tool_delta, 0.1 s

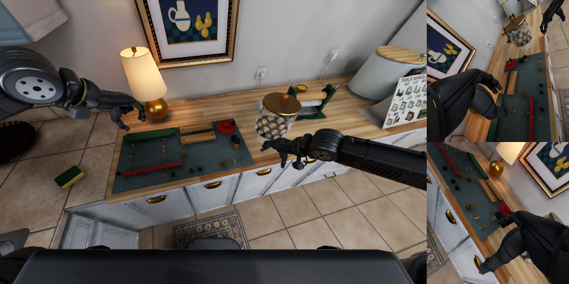R 238 483 303, 0 100 0, -58 0 82, 81, tips 12 -10 103, 20 89 104, 5 90 105, -8 33 56, -18 32 51. L -232 295 303, 1 100 0, -58 1 -82, 37, tips 13 -15 104, 20 -64 105, 5 -64 105, -8 -34 55, -18 -33 50. Base. Head 0 52. Camera 665, 0 79 62, 100 0 0

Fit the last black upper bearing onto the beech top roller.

R496501502500500500500t500500500i500499500m500499500r500500500l500500500 L500496501499500500499t500500500i500500500m500500500r500500500l500500500 B495511500
